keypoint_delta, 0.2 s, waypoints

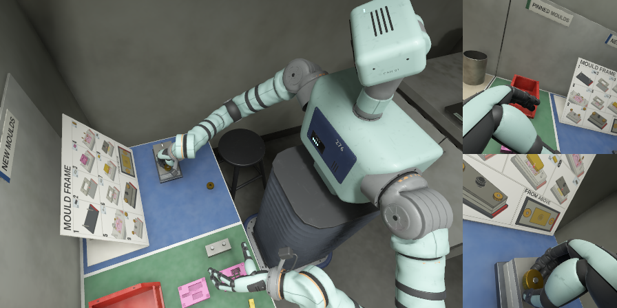R -204 818 529, 1 100 0, -87 1 49, 21, tips 11 22 105, 20 56 105, 5 54 105. L 21 653 159, -49 44 75, 79 -15 60, 81, tips 13 10 103, 18 -89 104, 3 -89 105. Base. Camera 1682, 4 81 59, 100 -4 0

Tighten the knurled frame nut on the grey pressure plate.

R500498499476501498516500499t503512497i499495499m500495498 L500500499500500501500500501 B500500500
